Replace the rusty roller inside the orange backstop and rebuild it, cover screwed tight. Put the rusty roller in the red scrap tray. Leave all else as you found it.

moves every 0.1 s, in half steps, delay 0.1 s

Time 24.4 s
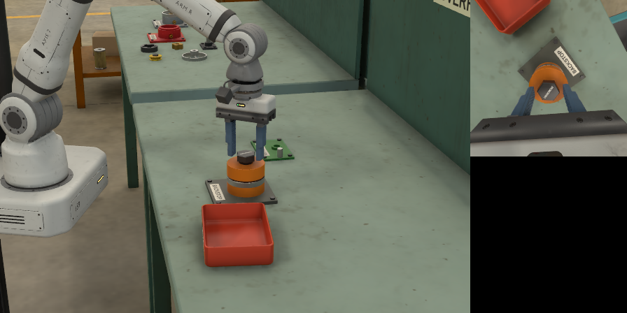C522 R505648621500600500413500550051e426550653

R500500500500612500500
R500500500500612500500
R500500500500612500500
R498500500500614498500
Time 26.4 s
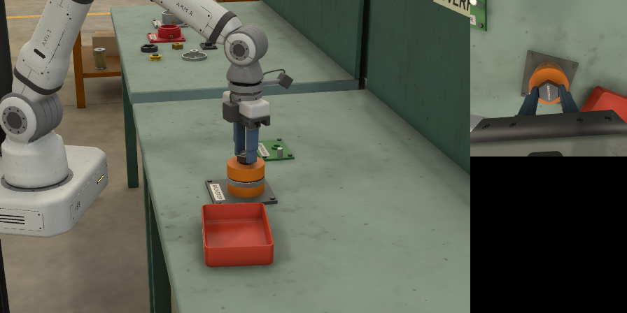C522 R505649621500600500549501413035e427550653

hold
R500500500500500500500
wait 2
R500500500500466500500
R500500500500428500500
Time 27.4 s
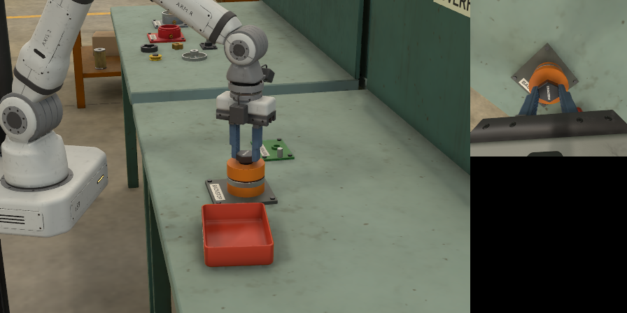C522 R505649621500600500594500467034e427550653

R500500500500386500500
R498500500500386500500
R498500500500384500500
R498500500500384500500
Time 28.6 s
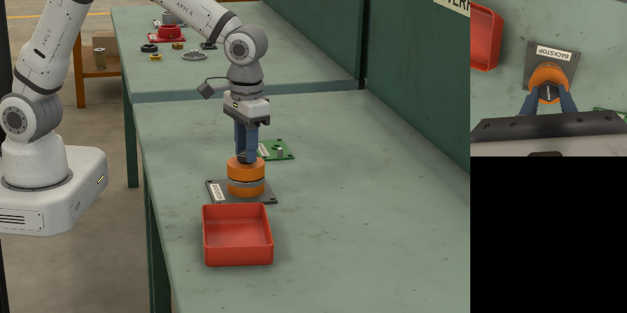C522 R506648621500600501444499583034e427550653

R498498500498384500500
R498496500498384500500
R498496500498386500500
R498494500498386500500
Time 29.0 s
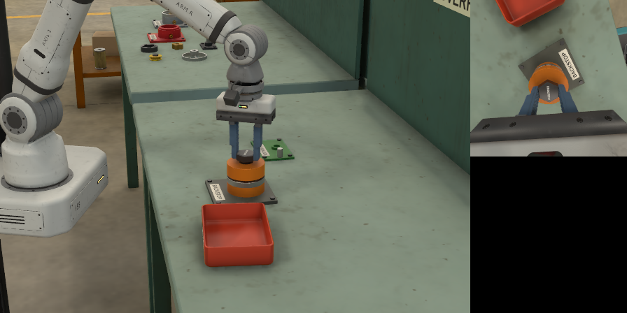C522 R505648621500600501401500514034e427550653

R498494500498384500500
R498492500498386500500
R498490500498394500500
R498490500498408500500
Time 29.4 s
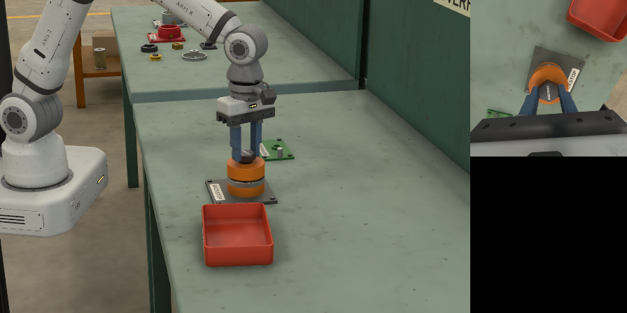C522 R505648621500600501422500437034e427550653

R500490500498442500500
hold
hold
hold
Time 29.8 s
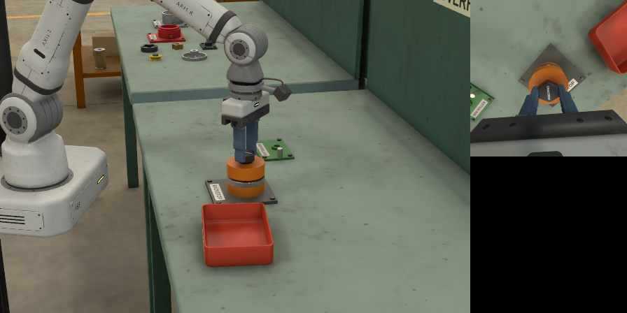C522 R505648621500600501448500415034e427550653

R500490500498500500517
hold
hold
R498498500500500500500
hold
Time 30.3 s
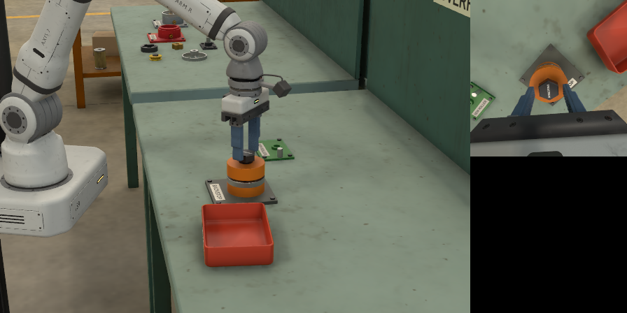C522 R505647621500600500448500415051e426550653

R498502500
R498502500500518500500
R500502500500552500500
R500500500500582500500
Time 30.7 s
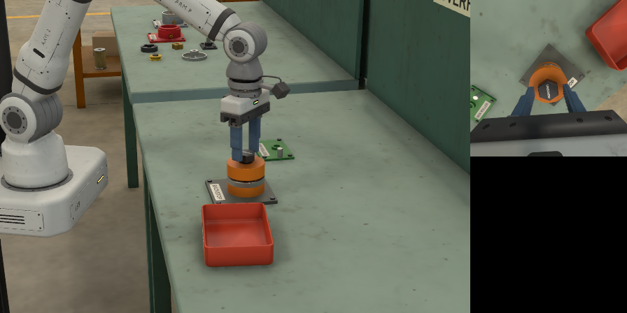C522 R505647621500600500440500420051e426550653

R500500500500600500500
R500500500500608500500
R500500500500612500500
R500500500500614500500
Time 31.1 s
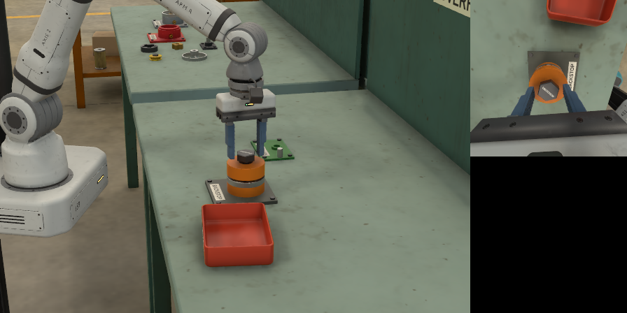C522 R505647621500600500402500480051e426550653

R500500500500614500500
R500502500500612500500
R500502500500612498500
R498500500500612498500
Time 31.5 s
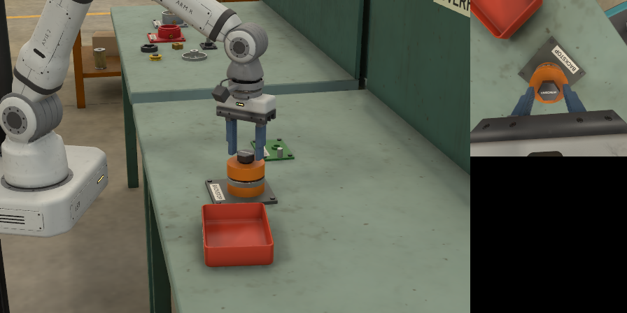C522 R505648621500600500418500558051e426550653

R498500500500614500500
R500500502500614500500
R500500500500612500500
R500500500500612500500
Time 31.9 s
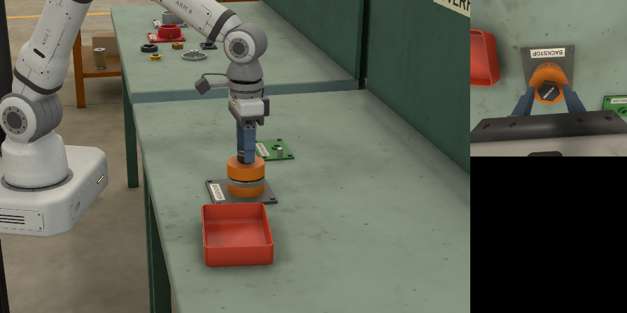C522 R505648621500600500487500599051e426550653

R500500500502612500500
R500502500500612498500
R500500500500614498500
R500500500500614500500
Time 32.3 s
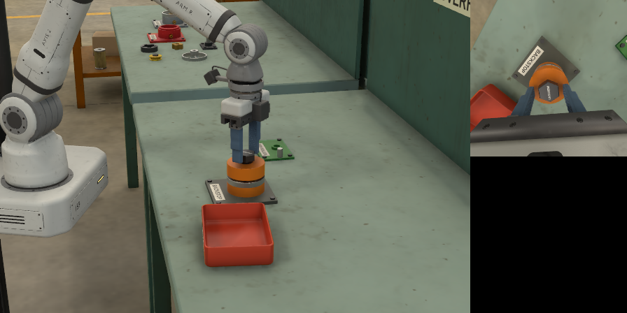C522 R505648621500600500563500578051e426550653

R500500500500612500500
R500500500500612500500
R498500500500612498500
R500502500500612498500
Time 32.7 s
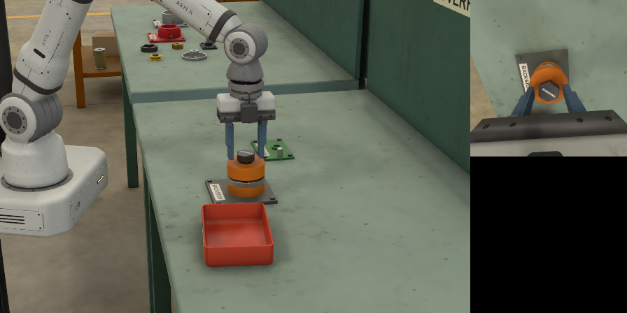C522 R505648621500600500600500507051e427550653

R500500500500614500500
R500500502500610500500
R500500500500602500500
R500500500500580498460
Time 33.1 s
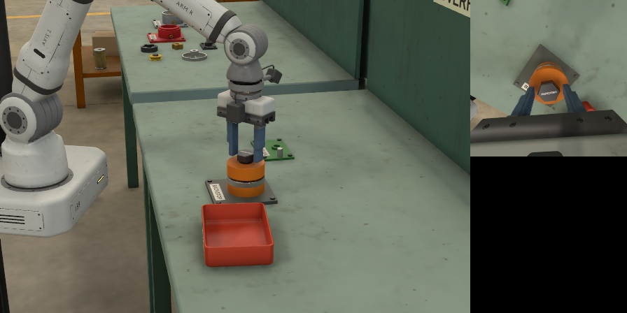C522 R505648621500600500574500433051e427550653

R500500500500552498460
R498500500500526500460
R498500500500510500460
R500500500500502500461
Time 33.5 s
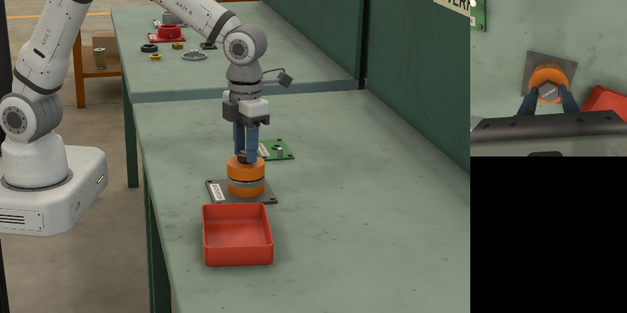C522 R505648621500600500548500412035e426550653

hold
hold
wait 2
R500500500500464500500
R500500500500428500500
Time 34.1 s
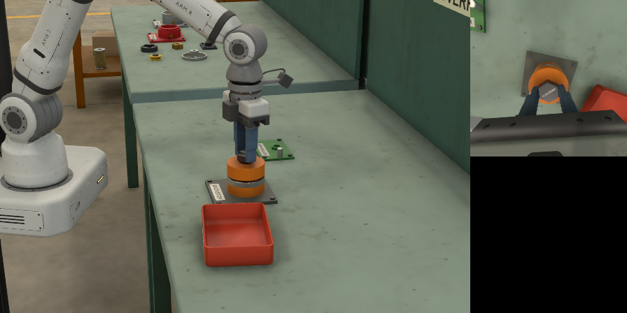C522 R505648621500600500550500413034e426550653

R500500500500404500500
R500500500500392500500
R500500502500386502500
R500500502500386502500
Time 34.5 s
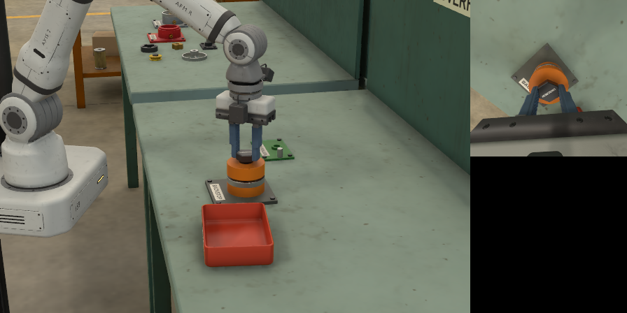C522 R505648621500600500594500467034e426550653

R500500502500386502500
R498500502500384502500
R498500502498384502500
R498500502498384502500
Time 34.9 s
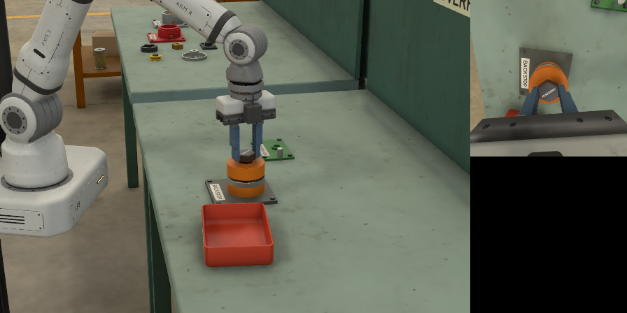C522 R506648621500600501588499548034e426550653

R498500502498386502500
R498500502498386502500
R498500500498384500500
R498500500498384500500
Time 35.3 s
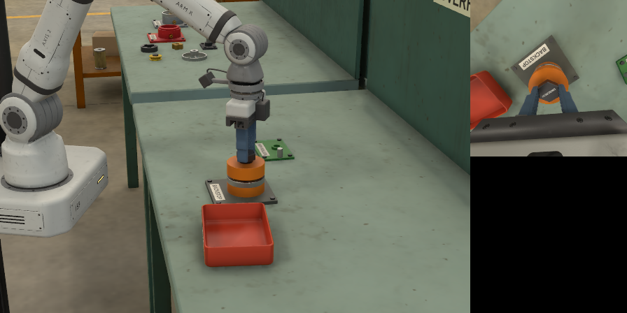C522 R506648621500600501524499597034e427550653

R498500500498386500500
R498500500498386500500
R498500500498384500500
R498500500498384500500
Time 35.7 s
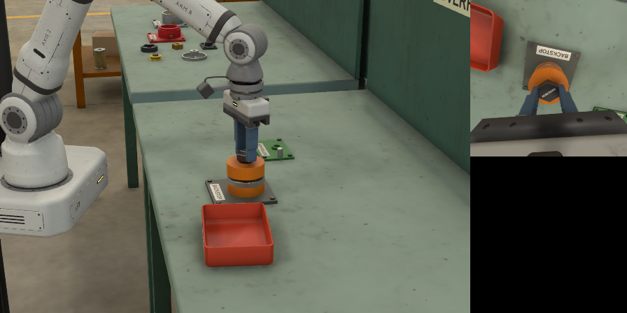C522 R505648621500600501444500583034e427550653

R498498500498386500500
R498498498498386500500
R498496498500384502500
R500494498500384502500
